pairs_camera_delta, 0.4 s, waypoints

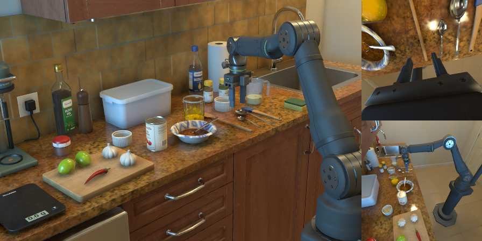R 223 -73 1887, 3 93 36, 74 -26 62, 50. Camera 725, -3 -93 -36

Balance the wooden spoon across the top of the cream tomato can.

position x=-5 y=+86 z=+50 rotation rx=+0.2 ry=-0.1 rz=+0.1
